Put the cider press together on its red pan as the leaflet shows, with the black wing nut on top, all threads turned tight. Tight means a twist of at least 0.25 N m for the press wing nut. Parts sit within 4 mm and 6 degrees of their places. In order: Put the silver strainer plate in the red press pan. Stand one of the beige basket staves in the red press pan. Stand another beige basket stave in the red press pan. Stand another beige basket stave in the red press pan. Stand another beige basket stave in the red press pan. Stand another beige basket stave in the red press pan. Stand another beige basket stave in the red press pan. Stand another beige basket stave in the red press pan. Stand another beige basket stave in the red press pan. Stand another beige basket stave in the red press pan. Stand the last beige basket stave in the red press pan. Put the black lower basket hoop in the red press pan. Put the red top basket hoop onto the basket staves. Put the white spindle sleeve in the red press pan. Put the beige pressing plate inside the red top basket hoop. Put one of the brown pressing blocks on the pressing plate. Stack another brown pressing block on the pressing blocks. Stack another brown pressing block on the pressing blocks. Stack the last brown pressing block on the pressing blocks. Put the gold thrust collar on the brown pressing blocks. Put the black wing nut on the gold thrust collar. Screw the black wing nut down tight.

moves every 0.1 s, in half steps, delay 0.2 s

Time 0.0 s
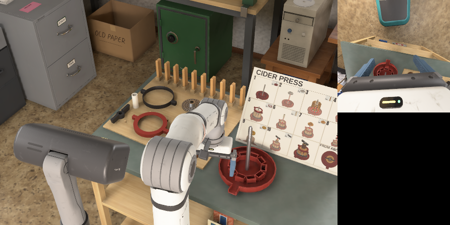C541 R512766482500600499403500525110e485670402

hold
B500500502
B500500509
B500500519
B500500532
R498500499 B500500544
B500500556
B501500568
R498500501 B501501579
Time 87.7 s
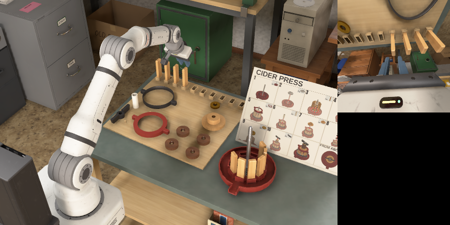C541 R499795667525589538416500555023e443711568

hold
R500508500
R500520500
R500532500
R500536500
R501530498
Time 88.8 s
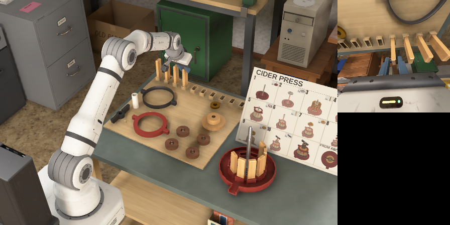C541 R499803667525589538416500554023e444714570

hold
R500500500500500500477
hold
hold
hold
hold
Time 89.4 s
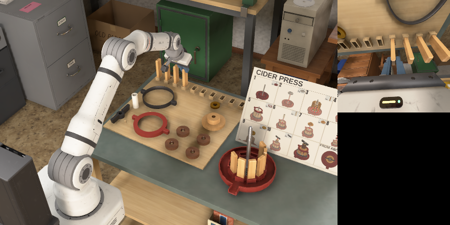C541 R499803667525589538416500554011e444714570

hold
R501490498
R501472498
R502458492
R505452483
R512458458500498500500
R521464427500494500500
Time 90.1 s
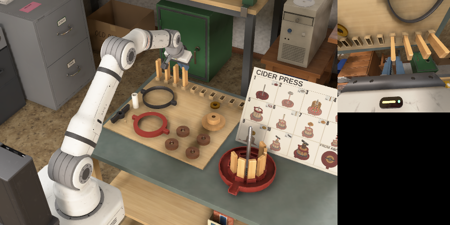C541 R499797666525589538416500554011e443711567

R531474401500492500500
R534480391499492502500
R535488387499490502500
R533492387498490499500
R534494385498492499500
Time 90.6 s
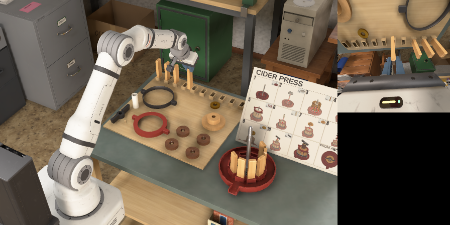C541 R506791643521589540413499549011e445697552

R533494387498492499500
R535494387500492500500
R535496387500490500500
R535496387500490500500
R535496387498490501500
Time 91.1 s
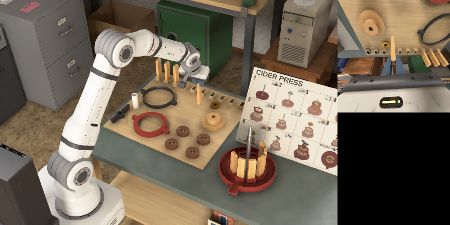C541 R515789614519589542409500542011e446688536

R535496387498492501500
R533496387498492499500
R533496387500492500500
R533496387500490500500
R535496387500490500500
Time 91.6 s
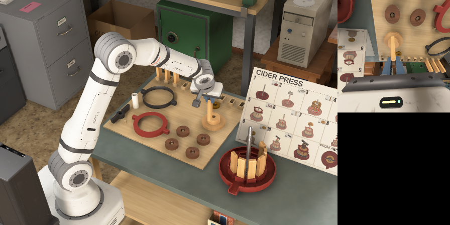C541 R523788586515589543406499534011e448684522

R535498387498492499500
R535502387498492499500
R535506387498492499500
R533510393500492500500
R529518402500492500500
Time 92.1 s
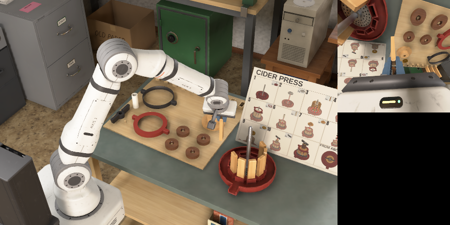C541 R531788561512589544404500528011e452683510

R521524427498494499500
R512526460
R504518487
R501510498500500500500
hold
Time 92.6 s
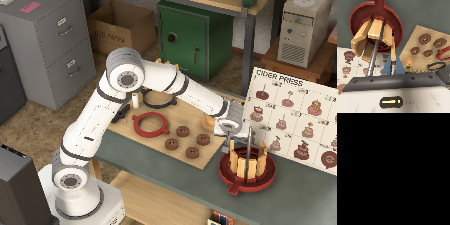C541 R536793542510589544403500523011e457685504

hold
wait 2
R500508500
R500518500
R500526500
R500530500
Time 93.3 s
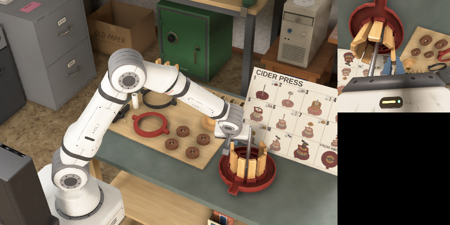C541 R536794542510589544403500523011e458686505

R500530500
R500526500
R500514500
hold
hold
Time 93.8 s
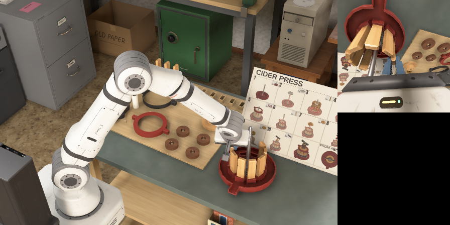C541 R537801542510589544403500523011e461688505

R500500500500500500512
hold
hold
hold
hold
hold
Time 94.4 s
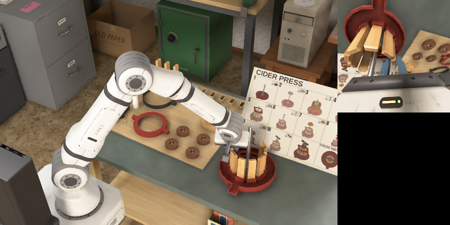C541 R537802542510589544403500523023e461688505

R500496500
R500484500
R498468501
R494458513
R489458530
R478466560500504500500
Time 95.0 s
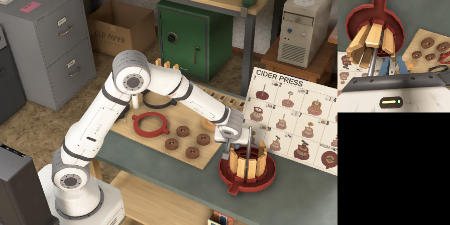C541 R536796543510589544403500523023e458686505

R468474587500506500500
R461482603500508500500
R460488607502508501500
R460492607502508501500
R460494607500508500500
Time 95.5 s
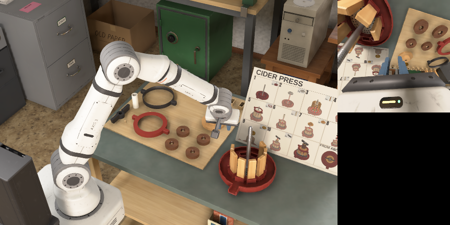C541 R529790564512589544404500528023e451683513

R460496609500508500500
R460496609502508501500
R462498608502508501500
R462498608500508500500
R460498609500508500500
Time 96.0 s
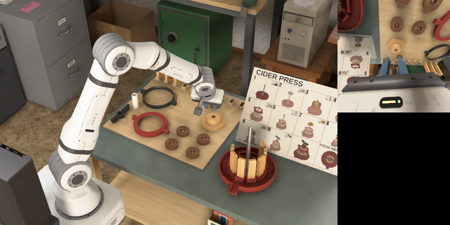C541 R518790594516589542407499535023e447684524

R460496609500508500500
R460498607502508501500
R460498607502508501500
R460498609502508501500
R460496609500508500500
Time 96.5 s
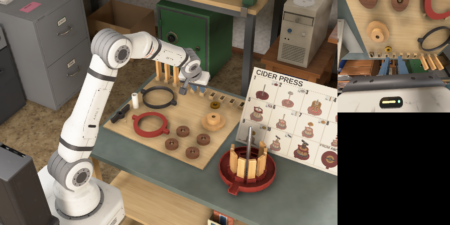C541 R509789618518589541409499541023e444687537

R460498609500508500500
R460498607500508500500
R460500607502508501500
R460502607502508501500
R460504609502508499500
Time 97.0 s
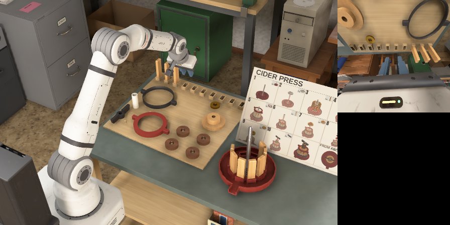C541 R498789648521590539413500549023e441696553

R460508607501508498500
R464516596500508500500
R470524581500506500500
R483526551502504501500
R491522524
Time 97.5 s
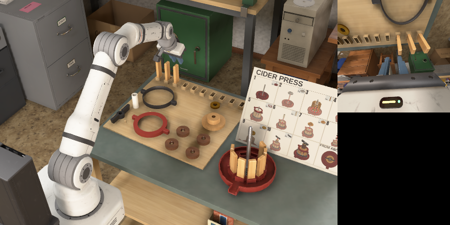C541 R489793672524590537416500554023e439710569

R499512504
hold
hold
hold
R500508500
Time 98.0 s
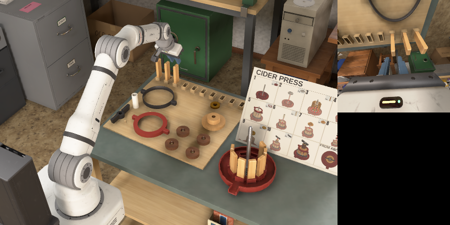C541 R489795674524589538416500555023e439713571

R500520500
R500532500
R500536500
R500528500
R500518500
R499508498
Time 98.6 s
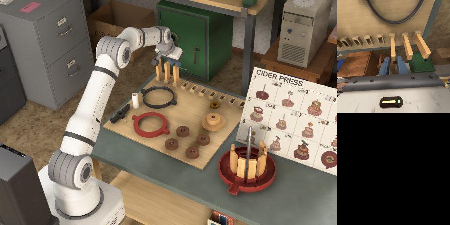C541 R489802674524589538416500555023e440715573

hold
R500500500
hold
hold
R500498500500500500477
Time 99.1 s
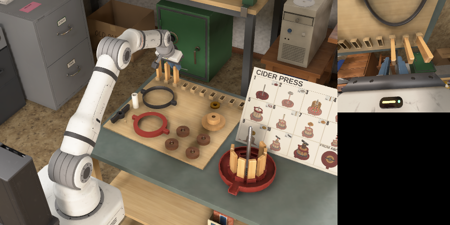C541 R489803674524589538416500555023e440716573

hold
hold
hold
hold
hold
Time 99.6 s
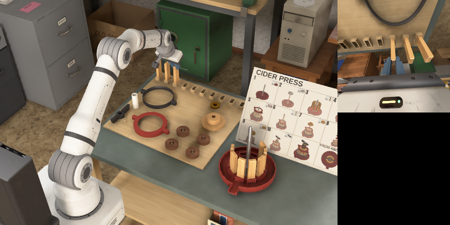C541 R489803674524589538416500555011e440716573

R498492499
R498476499
R502460494500502500500
R508452486500504500500
R521456464500512500500
R537464438500522500500
